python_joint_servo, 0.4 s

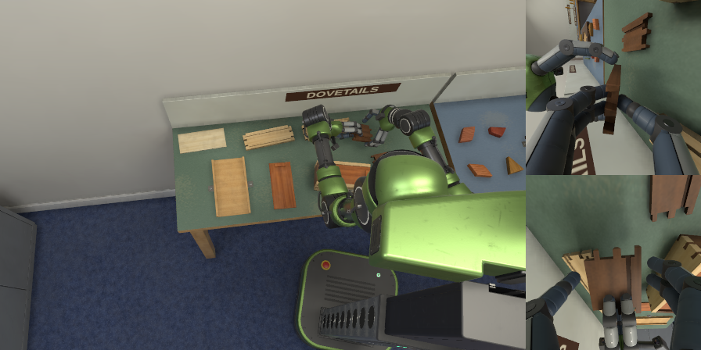R joints -32 18 77 5 -49 -157, 558 147 937, -6 36 -93, -96 -27 -4, 84, tips 0 -51 146, 12 50 147, -12 50 147. L joints 19 8 83 29 -90 -95, 544 190 941, 25 -90 -37, -4 37 -93, 5, tips 0 11 144, 12 -12 147, -12 -12 147. Torso joints 748. Base. Camera -206 460 2256, 36 3 -93, 18 -98 3
right.servo_j([-0.566, 0.321, 1.352, 0.091, -0.860, -2.744])
right.gripper.move(0.084)
right.move_thumb(0.000, -0.051, 0.146)
right.move_index(0.012, 0.050, 0.147)
right.move_middle(-0.012, 0.050, 0.147)
left.servo_j([0.335, 0.138, 1.443, 0.500, -1.570, -1.664])
left.gripper.move(0.005)
left.move_thumb(0.000, 0.011, 0.144)
left.move_index(0.012, -0.012, 0.147)
left.move_middle(-0.012, -0.012, 0.147)
torso.move(0.748)
base.move(0.000, 0.000, 0.000)

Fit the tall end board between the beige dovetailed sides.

right.servo_j([-0.541, 0.311, 1.467, 0.107, -0.968, -2.763])
left.servo_j([0.324, 0.170, 1.606, 0.215, -1.752, -1.580])
left.gripper.move(0.000)
left.move_thumb(0.000, -0.017, 0.127)
left.move_index(0.012, 0.013, 0.133)
left.move_middle(-0.012, 0.013, 0.133)
